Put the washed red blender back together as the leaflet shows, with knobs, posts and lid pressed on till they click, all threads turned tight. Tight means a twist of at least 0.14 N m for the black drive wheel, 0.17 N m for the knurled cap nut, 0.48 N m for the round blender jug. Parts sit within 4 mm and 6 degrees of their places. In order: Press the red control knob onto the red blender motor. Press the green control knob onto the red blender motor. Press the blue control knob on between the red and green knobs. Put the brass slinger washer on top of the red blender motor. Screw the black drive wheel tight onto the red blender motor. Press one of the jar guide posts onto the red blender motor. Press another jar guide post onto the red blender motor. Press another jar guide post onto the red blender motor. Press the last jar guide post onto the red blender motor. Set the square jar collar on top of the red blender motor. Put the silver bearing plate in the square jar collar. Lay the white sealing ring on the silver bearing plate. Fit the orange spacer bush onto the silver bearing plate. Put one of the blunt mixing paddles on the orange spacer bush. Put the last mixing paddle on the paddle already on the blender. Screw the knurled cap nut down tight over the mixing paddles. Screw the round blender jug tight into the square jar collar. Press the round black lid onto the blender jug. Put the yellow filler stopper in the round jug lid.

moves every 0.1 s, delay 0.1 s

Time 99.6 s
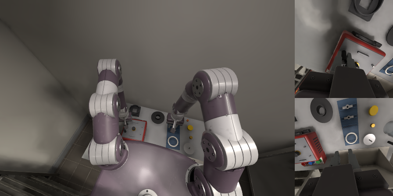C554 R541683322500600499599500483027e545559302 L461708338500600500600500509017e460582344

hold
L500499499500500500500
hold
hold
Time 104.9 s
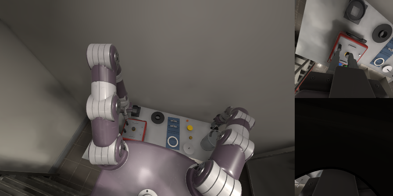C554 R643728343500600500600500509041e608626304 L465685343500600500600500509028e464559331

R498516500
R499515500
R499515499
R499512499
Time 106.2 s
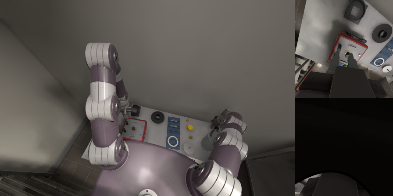C554 R643737343500600499600500509017e606636303 L465683343501600500600500509028e464557330

R499488499
R500475499
R500458499
R498446499 L498499499
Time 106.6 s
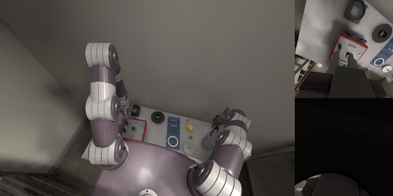C554 R643727343500600500600500509017e607623305 L464683343500600500600500509028e463557330

R495439498
R491439497
R482443494
R473449492
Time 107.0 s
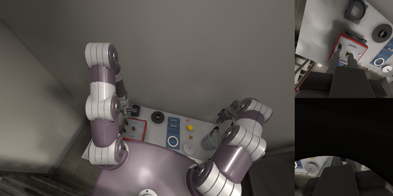C554 R639702342501600500600499509017e605596304 L464683343500600500600500509028e463557330

R460465489
R450484486
R449505485
R455522487
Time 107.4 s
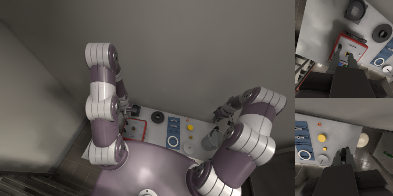C554 R620694337501600500600500509017e596581304 L464683343501600500600499509028e464557330

R469536491
R483541494
R492533497
R497520498
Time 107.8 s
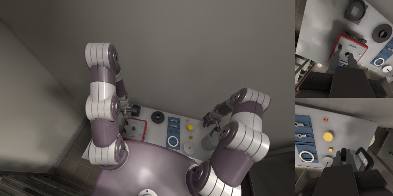C554 R611710334500600499600500509017e594590308 L464683343501600500600500509028e464557330

R499508498
hold
R500499499
hold
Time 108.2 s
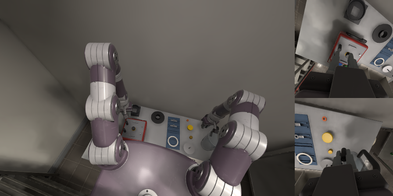C554 R611712334500600499600500509017e594592309 L464683343501600500600499509028e464557330

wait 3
R500499499
hold
hold
B500501500
B497507500
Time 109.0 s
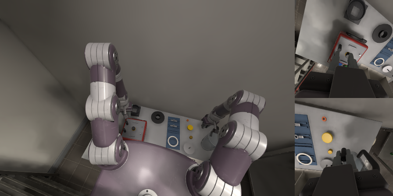C554 R611712334500600499600500509017e594593309 L464683343500600500600500509028e463557330

B491520500
B485533500
B480544500
B477550501
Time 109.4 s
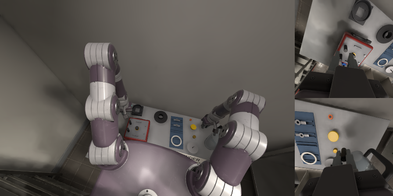C554 R609712334500600499600500509017e596592309 L463683343500600500600500509028e465557330

B477552501
B478550500
B481543500
B486532500
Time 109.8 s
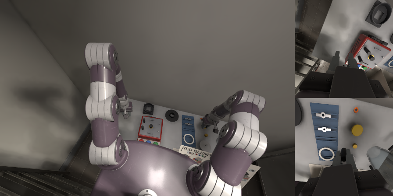C554 R612712334500600499600500509017e596593309 L465683343501600500600499509028e465557330

B492519500
hold
hold
hold
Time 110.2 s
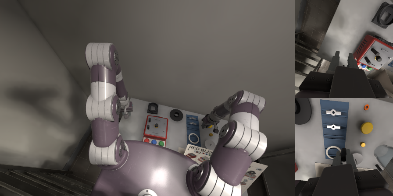C554 R612712334500600499600500509017e596593309 L465683343501600500600499509028e465557330

hold
hold
hold
hold
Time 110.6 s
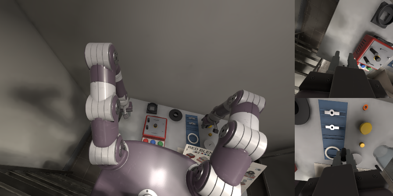C554 R611712334500600499600500509017e595592309 L464683343501600500600499509028e464557330

hold
hold
R490497500
R476494500
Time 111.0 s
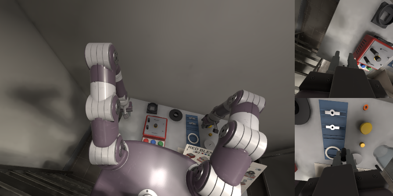C554 R607712334500600499600500509017e593592309 L464683343500600500600500509028e463557330

R460490502
R449488503
R444487503
R442488503
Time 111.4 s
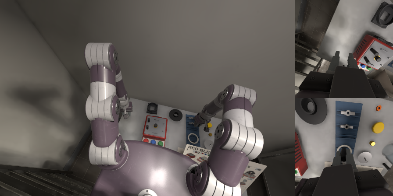C554 R589708335501600499600499509017e580585312 L464683343501600500600499509028e464557330

R442488503
R442487502
R442487502
R442487503
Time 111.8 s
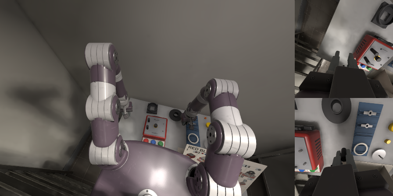C554 R564702337501600499600499509017e561580314 L464683343501600500600500509028e464557330

R441487503
R442489503
R448494503
R456499502500501502500
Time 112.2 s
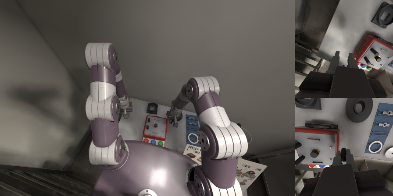C554 R540698338501600499600499509017e544577312 L465683343501600500600499509028e464557330

R472506501
R487510500
R496507499
R499502499
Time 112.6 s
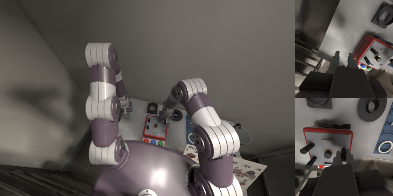C554 R532701339500600499600500508017e539580313 L465683343501600500600499509028e464557330

hold
hold
R501499499
R502500499
R503502499
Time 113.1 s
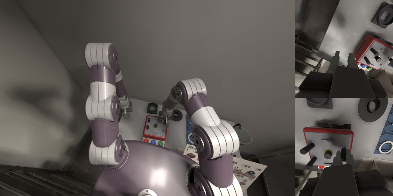C554 R532702339500600499600501508017e539580313 L465683343501600500600499509028e464557330

R503503499
R502502499
R501503499
R501504499
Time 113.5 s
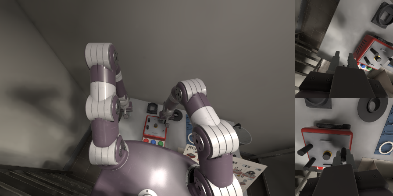C554 R533703339500600499600501508017e539582314 L465683343501600500600499509028e464557330

R501505498
R501505498
R501505499
R501504499
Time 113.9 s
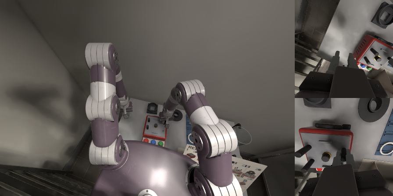C554 R533706339500600499600501508017e539584315 L465683343501600500600499509028e464557330

R501504499
R501505499
R501507499
R501510499
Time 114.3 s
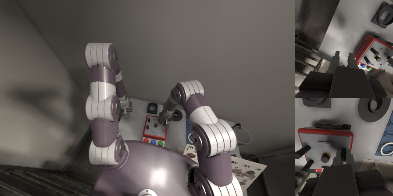C554 R533707340500600499600500508017e539585316 L465683344501600500600499509028e464557331

R501511499
R501514499
R501516499
R501500500
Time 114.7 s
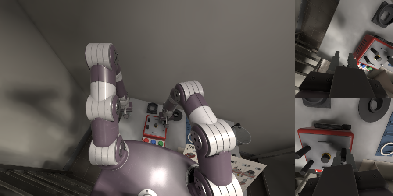C554 R533707341500600500600500508017e539585317 L465683344501600500600499509028e464557332

hold
hold
hold
hold
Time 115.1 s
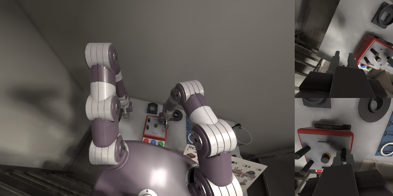C554 R533707339500600500600500508017e539585315 L465683344501600500600499509028e464557330

hold
R501499499500500500511
hold
hold
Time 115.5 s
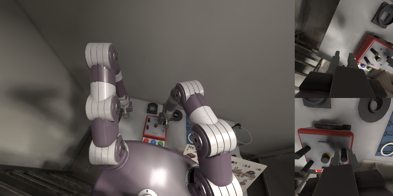C554 R533707339500600500600500508028e539584315 L465683343501600500600499509028e464557330

hold
R500497498
R500487498
R502474498500499499514
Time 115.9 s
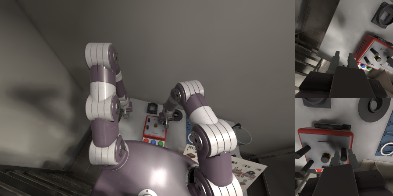C554 R533704339500600500600500508028e539582314 L465683343501600500600499509028e464557330

R508464496500498499500
R516461493500496500500
R532473485500495500500
R546487479500495500500
